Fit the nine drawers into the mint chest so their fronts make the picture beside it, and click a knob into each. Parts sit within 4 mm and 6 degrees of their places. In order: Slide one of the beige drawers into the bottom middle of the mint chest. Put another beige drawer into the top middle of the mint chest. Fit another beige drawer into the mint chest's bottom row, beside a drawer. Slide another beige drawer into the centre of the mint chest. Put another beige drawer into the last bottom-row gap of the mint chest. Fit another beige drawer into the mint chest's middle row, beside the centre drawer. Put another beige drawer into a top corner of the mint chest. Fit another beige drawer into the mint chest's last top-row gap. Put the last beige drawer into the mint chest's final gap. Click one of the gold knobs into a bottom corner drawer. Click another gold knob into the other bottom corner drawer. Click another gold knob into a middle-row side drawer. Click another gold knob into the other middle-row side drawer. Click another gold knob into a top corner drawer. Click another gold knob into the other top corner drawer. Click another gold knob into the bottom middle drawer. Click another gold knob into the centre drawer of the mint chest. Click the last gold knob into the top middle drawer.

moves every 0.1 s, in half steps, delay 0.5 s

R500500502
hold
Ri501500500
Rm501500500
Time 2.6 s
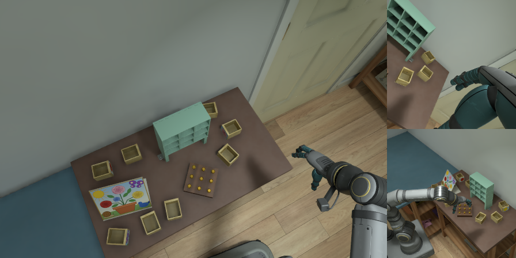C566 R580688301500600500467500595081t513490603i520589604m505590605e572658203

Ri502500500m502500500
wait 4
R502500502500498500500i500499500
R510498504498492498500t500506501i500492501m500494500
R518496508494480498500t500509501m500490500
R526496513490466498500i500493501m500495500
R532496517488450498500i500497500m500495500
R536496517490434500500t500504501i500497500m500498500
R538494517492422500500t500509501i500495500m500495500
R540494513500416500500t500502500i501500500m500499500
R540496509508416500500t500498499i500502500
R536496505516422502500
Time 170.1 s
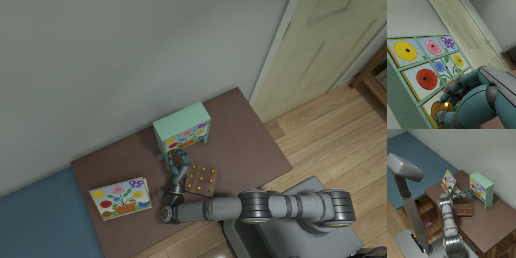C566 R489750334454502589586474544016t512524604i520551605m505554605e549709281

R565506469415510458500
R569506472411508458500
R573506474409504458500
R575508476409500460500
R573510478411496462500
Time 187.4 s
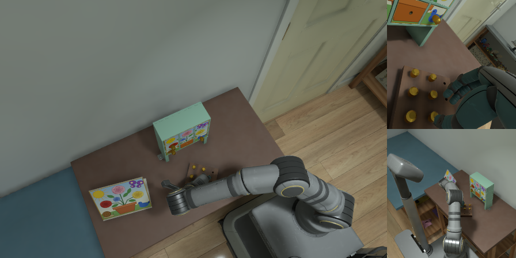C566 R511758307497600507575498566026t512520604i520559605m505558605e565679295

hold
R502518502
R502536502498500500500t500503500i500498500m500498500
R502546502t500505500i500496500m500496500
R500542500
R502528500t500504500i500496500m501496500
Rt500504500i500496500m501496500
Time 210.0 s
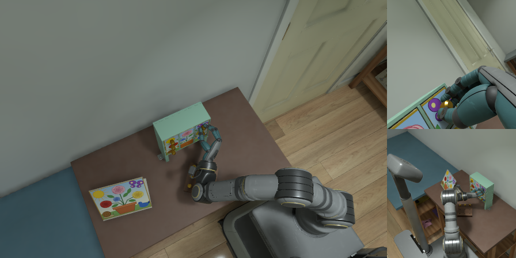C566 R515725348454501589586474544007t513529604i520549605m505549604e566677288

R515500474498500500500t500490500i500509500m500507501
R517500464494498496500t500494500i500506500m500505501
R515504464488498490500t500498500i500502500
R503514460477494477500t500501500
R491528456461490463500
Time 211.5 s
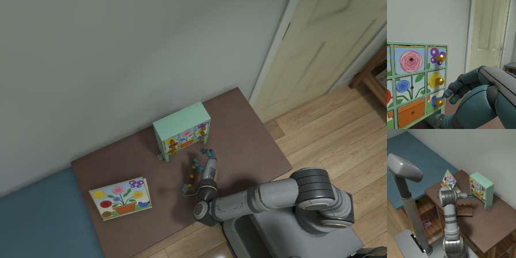C566 R511739328460563567564467569026t513520604i519559605m505559605e574669285

R483538472461484469500
R488528484471488477500e478524511
R496518494
R498508500492498494500
hold
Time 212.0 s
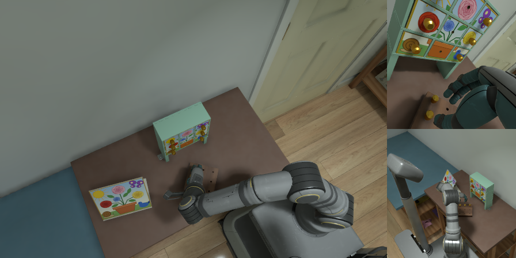C566 R505753314485597521541487590026t513520604i519559605m505559605e571673289

hold
R502498500
hold
hold
hold
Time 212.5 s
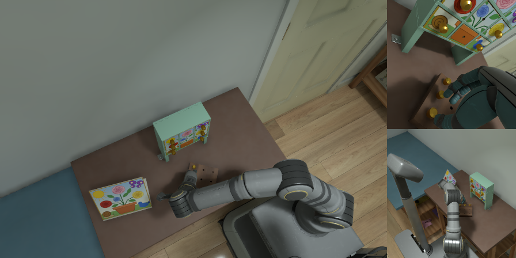C566 R503759309501600500532500595026t513520604i519559605m505559605e567677292

R502498500
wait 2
R500516502500498502500
R500534502t500503500i501498500m500497500
R502544502t500505500i501495500m500495500
R502542502
R502528502t500504500i500495500m500495500
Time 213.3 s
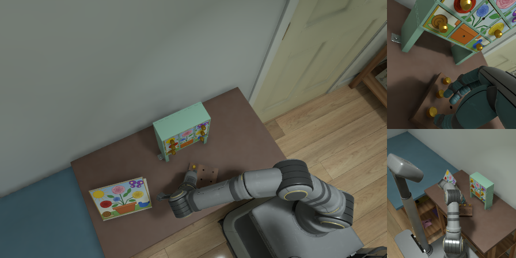C566 R503759309501600500533500595026t513520604i519559605m505559605e567677292

Rt500504500i500495500m500495500
Rt500504500i500495500m500495500
Rt500504500i500495500m500495500
Rt500501500i500495500m500499500
Rt500499500i500494500
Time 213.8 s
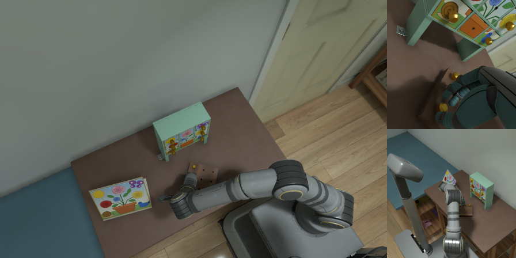C566 R503766309500600500532500595019t513524604i520555605m505555605e565679292

Rt500504499i499499499m500498499
Rt501509497i499498498m500496498
Rt501509498i499499499
Rt501509498i499497499
R500500502m500496499
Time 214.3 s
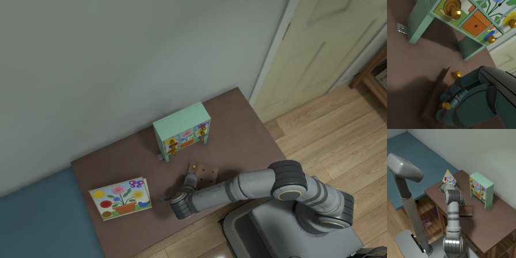C566 R503767309500600500532500595010t513527605i521549606m505550606e564680293

hold
Rm500495498
hold
hold
R502484502i499496498
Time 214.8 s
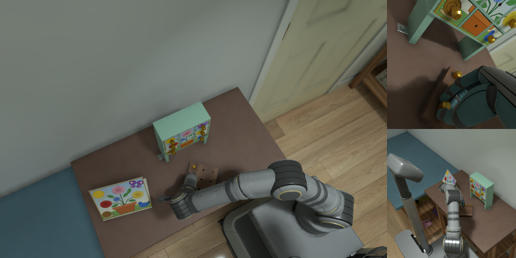C566 R503767309500600500532500595008t513528605i520549606m505549605e564680293

R502470502502502504500t500508497
R504464504512508514500t500509497
R506466506521514524500i499496499
R508470514533522537500
R507468524543528547500i499495499
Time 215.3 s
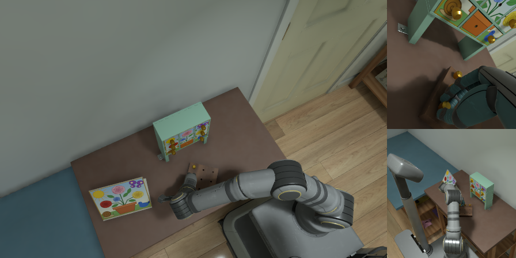C566 R503767309500600500532500595008t513528605i520549605m505549605e564680293

R507470532551534555500t501510497m500495498
R509472538555536557500m500494497
R509478544557536559500t501511497i499495498
R509482546557534561500
R509486550557530563500
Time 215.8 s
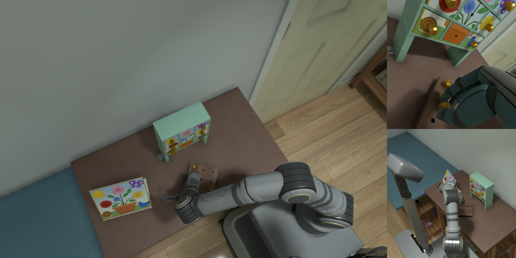C566 R503760311485598515541493591008t513528604i520549605m505549605e567676290

R509490552559528565500
R509494552559526565500
R509496552557526565500
R507496546551522559500e454566483
R503498540543520551500
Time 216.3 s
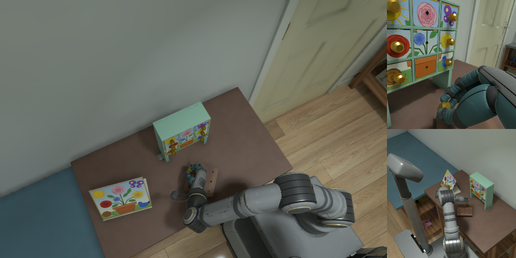C566 R504754321457569558568483571008t513528605i520548605m506549605e566676284

R497498534529514535500
R493500532518508520500
R493500522
hold
R500498504
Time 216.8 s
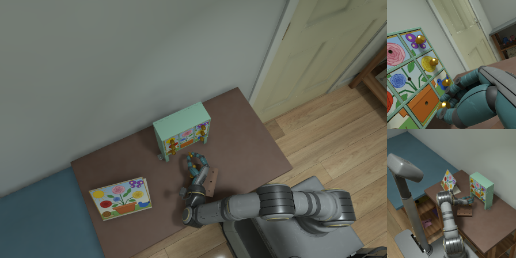C566 R505751333451515586586494551008t513528605i520549605m506549605e557688280

hold
hold
R500498506
R498498508500498502500
R496498510
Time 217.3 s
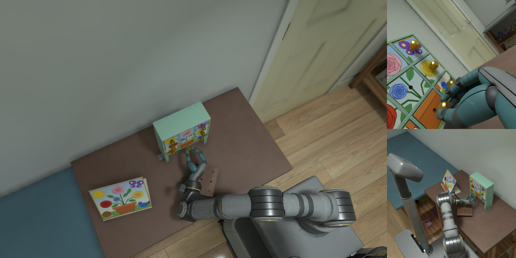C566 R504751337454500589589500546008t513528605i520549605m506549605e553695280

R498498510500498500500
R498500510
R500500508
R500500508
R498498508
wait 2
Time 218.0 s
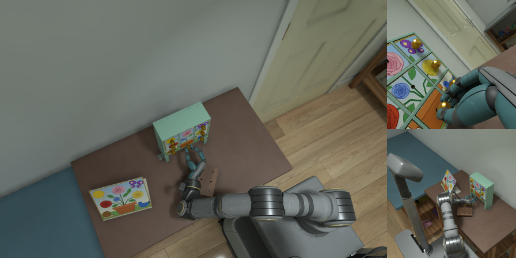C566 R503751339453499588588500547008t513528605i520549605m506549605e553695281

R500500506
hold
Rm499495499
Rt500513495m499495498
R498500510t501516494i499494498m499493497
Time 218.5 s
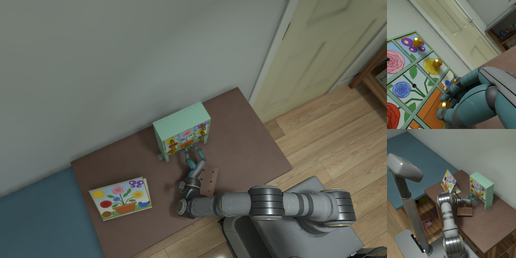C566 R503751340453500588588500547008t513528605i520548605m506549605e553695281

R494500514i499493498
R492500520
R492500520
R494500518
hold
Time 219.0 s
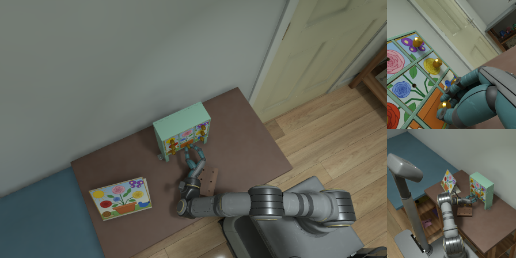C566 R503751340453500588588500547007t513529604i520548605m505549605e553695281

hold
R500498510t501511496i498494498m500495498
R500498508t500504499i499498499m500498499
R502500506t500499500i500501500m500501500
Rt500499500i500502500
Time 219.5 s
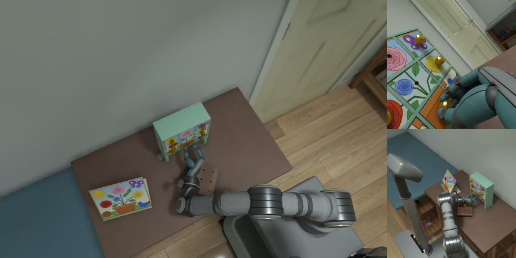C566 R502751341453500588588500547006t513530604i521549605m505548605e553696282

R500500504t500499500i500502500m500502500
R502498500t500499500i500503500m500503500
R508498486t500495500i500508500m500507500
R515498472498500500500t500492500i500509500m500510500
R517500466494500498500t500494500i500506500m501507501
R515498468488500492500
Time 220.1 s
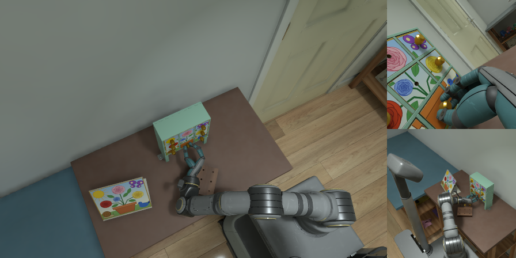C566 R502751341453500588588500547010t513527604i521550605m505549605e553696282

R511500472472498481500
R507500472457498469500i499500500
R503502472441498459500
R501502470433498452500
R499504470429496450500
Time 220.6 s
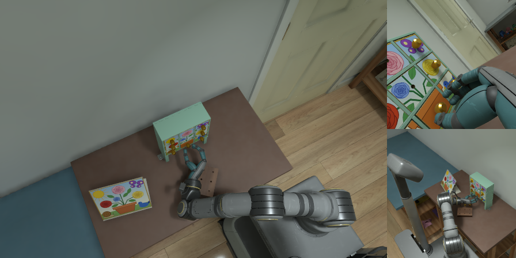C566 R503751339453500588588500547023t513522604i521557605m505557605e554694280

R497504470427494450500
R497506472427492452500
R497506472425490454500
R499508474427486454500
R499508476427484456500
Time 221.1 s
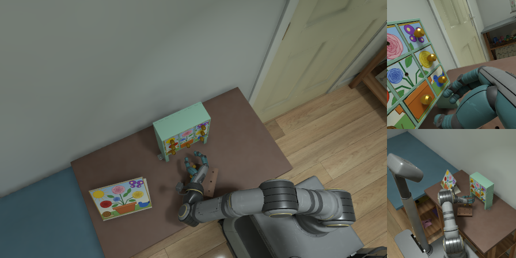C566 R505752331457540581587495549026t512520604i520559605m506559606e560684283

R498510480435486460500
R498512486443488467500
R498512492457492473500
R498510496468494481500
R500506498482496488500
